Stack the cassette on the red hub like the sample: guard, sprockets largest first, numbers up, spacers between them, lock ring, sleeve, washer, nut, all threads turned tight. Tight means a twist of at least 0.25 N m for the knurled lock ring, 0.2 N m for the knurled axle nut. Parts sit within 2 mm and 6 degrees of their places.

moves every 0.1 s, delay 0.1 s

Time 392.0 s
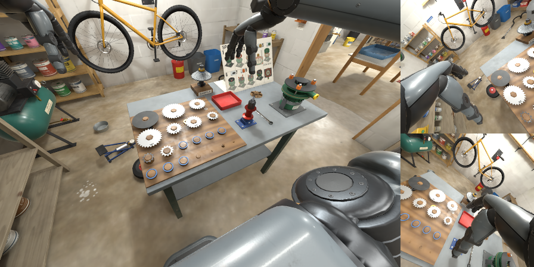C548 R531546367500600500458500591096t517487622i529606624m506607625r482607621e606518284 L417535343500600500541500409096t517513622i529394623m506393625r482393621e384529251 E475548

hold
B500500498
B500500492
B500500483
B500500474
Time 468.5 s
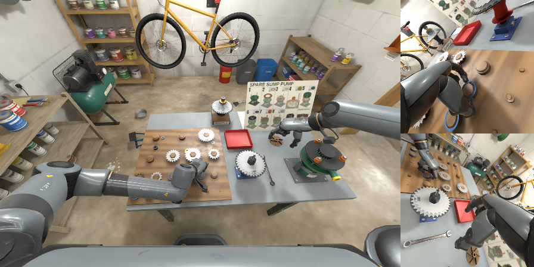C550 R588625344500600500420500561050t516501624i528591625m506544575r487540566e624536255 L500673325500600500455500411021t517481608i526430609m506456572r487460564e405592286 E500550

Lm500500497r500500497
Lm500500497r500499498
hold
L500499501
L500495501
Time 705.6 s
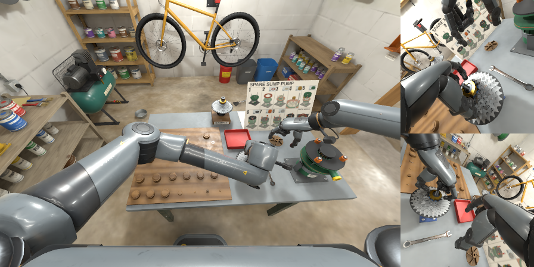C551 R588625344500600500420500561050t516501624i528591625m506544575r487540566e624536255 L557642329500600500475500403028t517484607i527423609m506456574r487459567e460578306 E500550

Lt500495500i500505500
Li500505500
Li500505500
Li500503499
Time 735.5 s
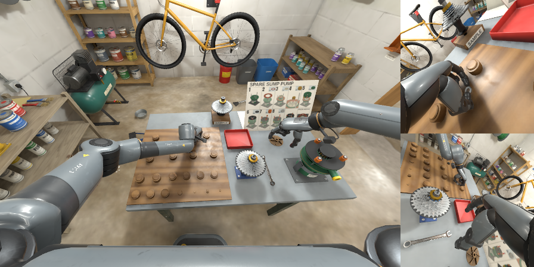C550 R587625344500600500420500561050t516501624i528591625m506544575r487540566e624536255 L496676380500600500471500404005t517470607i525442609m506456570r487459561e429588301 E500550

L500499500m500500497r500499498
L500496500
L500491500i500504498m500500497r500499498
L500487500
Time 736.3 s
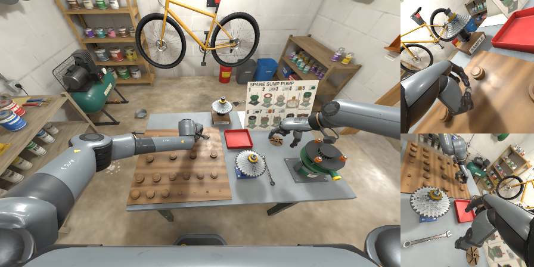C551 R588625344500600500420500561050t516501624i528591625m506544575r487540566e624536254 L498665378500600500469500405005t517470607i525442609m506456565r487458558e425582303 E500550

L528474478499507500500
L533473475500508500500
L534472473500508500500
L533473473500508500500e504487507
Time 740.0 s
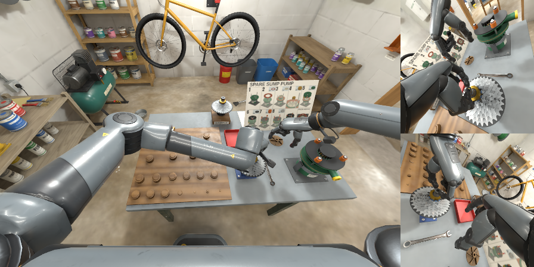C551 R587625344500600500420500561050t516501624i528591625m506544575r487540566e624536254 L558636330500600500427500432005t517470608i525442609m506456565r487458558e450572309 E500550

hold
L500501500
hold
hold
L500502500
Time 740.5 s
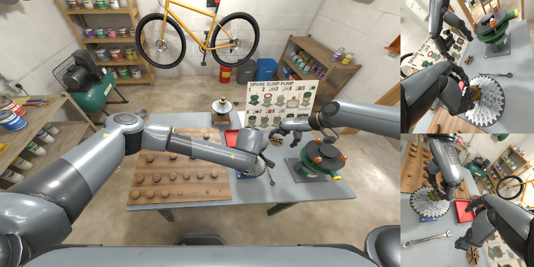C551 R587625344500600500420500561050t516501624i528591625m506544575r487540566e624536255 L559637330500600500427500432005t517470608i525442609m506456565r487458558e450573309 E500550

L500503500
hold
L500501500
hold
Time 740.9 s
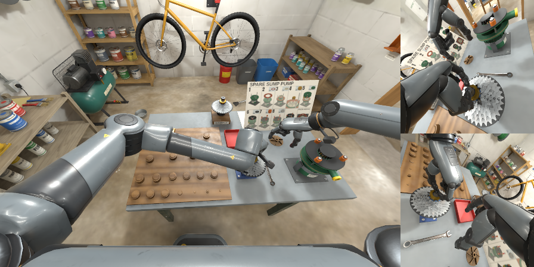C551 R587625344500600500420500561050t516501624i528591625m506544575r487540566e624536254 L559637330500600500427500432005t517470608i525442609m506456565r487458558e451573309 E500550

hold
Lt501497499i500503498
Lt500499500i500501500
L500499500t500501500i500499500
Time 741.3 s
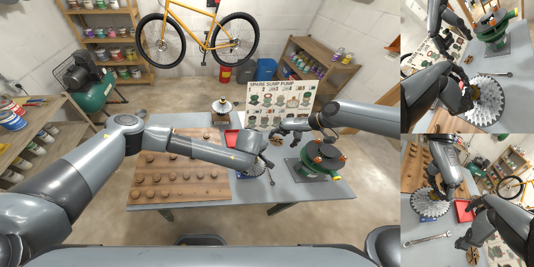C551 R587625344500600500420500561050t516501624i528591625m506544575r487540566e624536255 L559638330500600500427500432005t517471608i525442609m506456565r487458558e451573309 E500550

Lt500502500i500498500
Lt500503500i500497500
Lt500505500i501492500m500500503r500501503
Lt500508500i501489500m500500506r500501505
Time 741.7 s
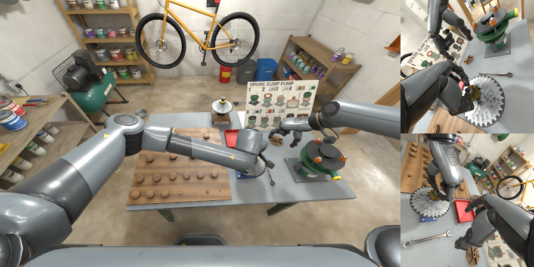C551 R587625344500600500420500561050t516501624i528591625m506544575r487540566e624536254 L559637330500600500427500432009t517473608i525440609m506456565r487458558e450573309 E500550

Lt500505500m500500506r500501506
Lm500500506r500500505
Lm500500504r500500504
Lm500500503
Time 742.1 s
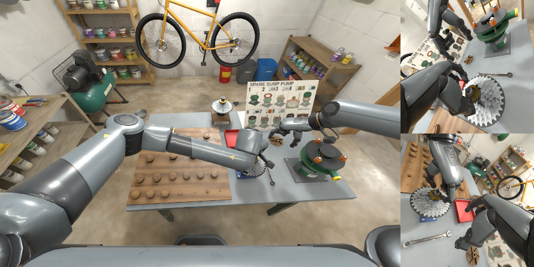C551 R587625344500600500420500561050t516501624i528591625m506544575r487540566e624536254 L559637330500600500427500432019t517479608i526429609m506456573r487459565e450573309 E500550

hold
L500498500
L499488500
L495478501500501500500
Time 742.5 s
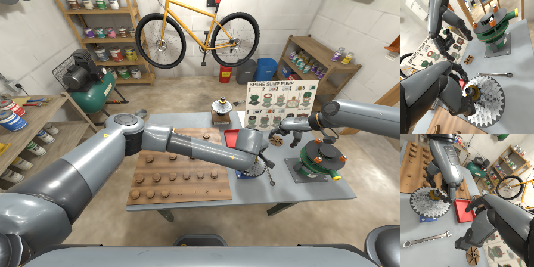C551 R587625344500600500420500561050t516501624i528591625m506544575r487540566e624536254 L558635330500600500427500432020t517479608i526429609m506456574r487459566e450572309 E500550

L482480505500502500500
L468488509501503500500e468487504
L456498512501504501500e459489501
L450505514500504501500e455493497
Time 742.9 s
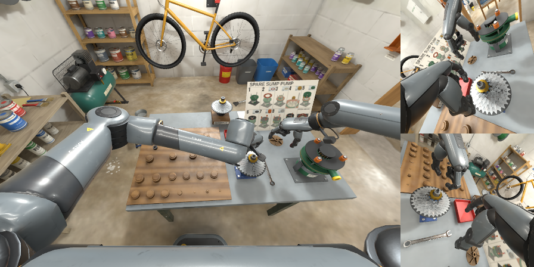C551 R587625344500600500420500561050t516501624i528591625m506544575r487540566e623536255 L546630333500600501424501435020t517479608i526429609m506456574r487459566e437567311 E500550

L449511515500504500500e455496493
L450514515501504500500e457496490
L451516514501504501500
L451517514500504501500
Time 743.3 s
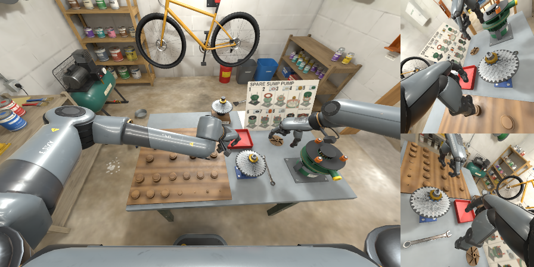C551 R587624344500600500420500561050t516501624i528591625m506544575r487540566e624536254 L524635340499600503420501440020t517479608i526429609m506456574r487459566e418565307 E500550

L450516515500504501500
L450517514501504501500
L450517514501504501500e472489485
L450517515500504500500e477486487
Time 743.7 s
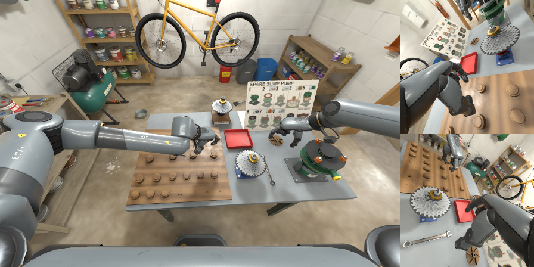C551 R587624344500600500420500561050t516501624i528591625m506544575r487540566e624536254 L502643346499600504417501445020t517479608i526429609m506456574r487459566e404562300 E500550

L451516515501504500500e480485488
L451516514501504501500e483486489
L451516515500504501500e488486492
L451516515500504501500e494481497
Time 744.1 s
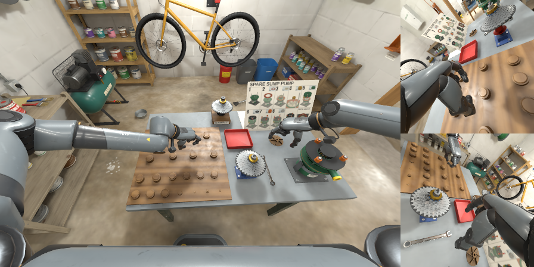C551 R587624344500600500420500561050t516501624i528591625m506544575r487540566e624536254 L480650353499600505413501450020t517479608i526429609m506456574r487459566e397556295 E500550

L452516514501504500500e501475503
Re500500500 L455516513501504500500e514466512
L459514512e528461520
L461511513501502501500e531471520
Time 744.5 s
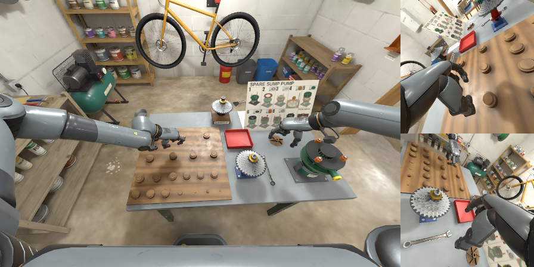C551 R588624344500600500420500561050t516501624i528591625m506544575r487540566e624536254 L461657359499600507411502455020t517479608i526429609m506456575r487459566e403543300 E500550

L462511513501503501500e520490512
L459513511500503501500e505507504
L456515511500503501500e497517500
L460514509500503501500e495518498
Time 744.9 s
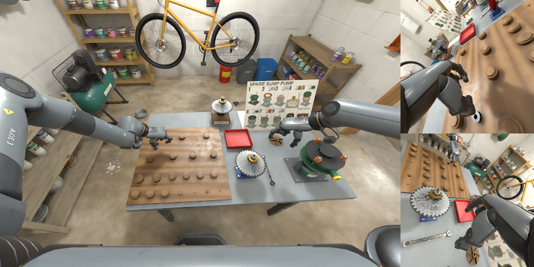C551 R587625344500600500420500561050t516501624i528591625m506544575r487540566e623536254 L443662365498600508409502459020t517479608i526429609m506456575r487459566e406543303 E500550

L471511507500502500500e494517497
L486505504500501500500e494510497
Le498503499
hold
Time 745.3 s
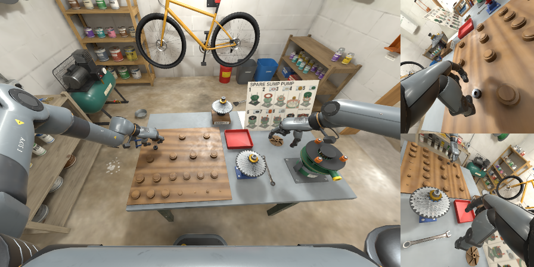C551 R587625344500600500420500561050t516501624i528591625m506544575r487540566e624536254 L435665367498600508408502461020t517479608i526429609m506456575r487459566e405548302 E500550

hold
L500508501498503500500
L499516501495506499500e513520507
L500518501494506499500e511526505
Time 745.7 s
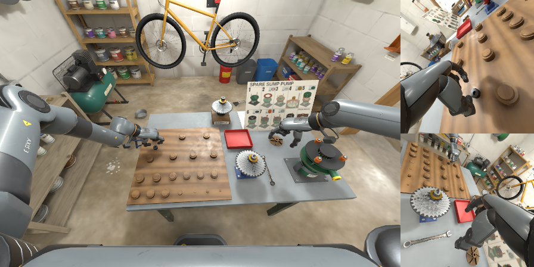C550 R587625344500600500420500561050t516501624i528591625m506544575r487540566e624536255 L435668367499600505406501465020t517479608i526429609m506456575r487459566e408552304 E500550

L500516500495504499500e507525502
L501511500e503518500
L500509499499501500500e501513498
L500508499e500511498
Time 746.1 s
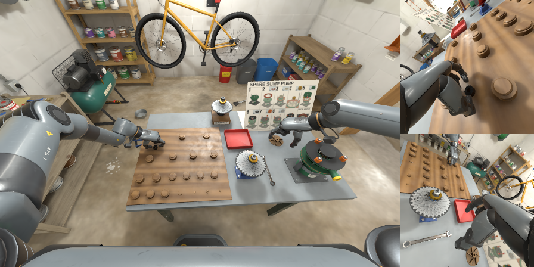C551 R587625344500600500420500561050t516501624i528591625m506544575r487540566e624536254 L435674367500600499405500469020t517479608i526429609m506456575r487459566e410561304 E500550

L500507500e500509498
L500504501
hold
hold
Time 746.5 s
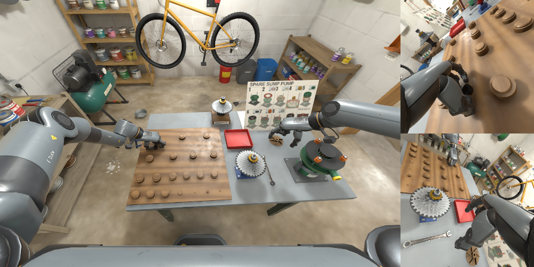C551 R587625344500600500420500561050t516501624i528591625m506544575r487540566e624536255 L435676367500600499405500469019t517479608i526430609m506456575r487459566e410563304 E500550

hold
Li500499500
hold
Lt501500500
L500500499i500499501
hold
L500500500
Lt500497500i500502501
Lt500495500i500505500
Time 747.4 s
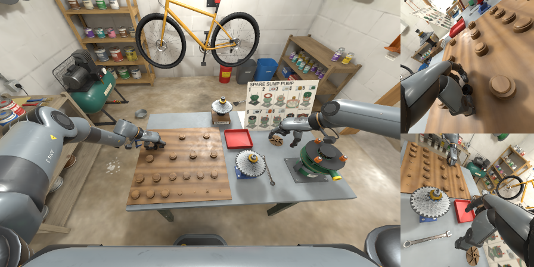C550 R587625344500600500420500561050t516501624i528591625m506544575r487540566e624536255 L435676367500600499405500469019t518478608i526429609m506456575r487459566e410563303 E500550

hold
Li500505500
Li500505500
Lt500498500i500505500
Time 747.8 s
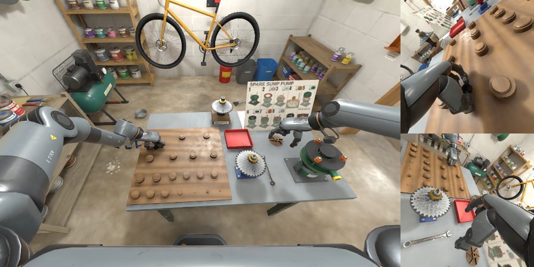C551 R587625344500600500420500561050t516501624i528591625m506544575r487540566e624536254 L436676367500600499405500469012t518474608i526435609m506456575r487459566e410563303 E500550

Lt500501499i500501499
Lt500498498i500503498m500500498r500500498
Lt501494498i500505497m500500497r500500497
hold
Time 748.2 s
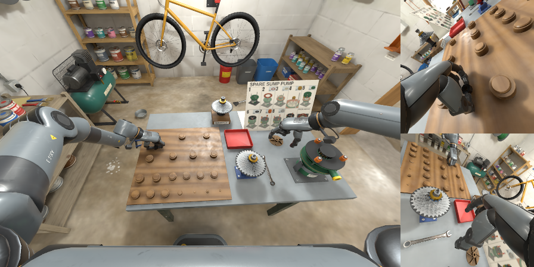C551 R587625344500600500420500561050t516501624i528591625m506544575r487540566e624536254 L435676367500600499405500469011t518474607i525436608m506456573r487459565e410563303 E500550

Lt500493499i499507498m500500497r500500497
Lm500500497r500500497
Lt501493498m500500497
Li500508497m500500497r500500497
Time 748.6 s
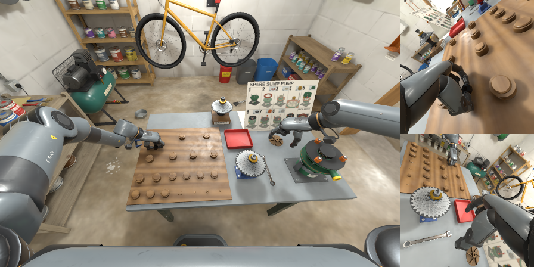C551 R587625344500600500420500561050t516501624i528591625m506544575r487540566e624536255 L435676367500600499405500469010t516473608i525437609m506456569r487459561e410563303 E500550

Lm500500497
L500500500
L500497500m500500497r500499498e494500496
L500492500
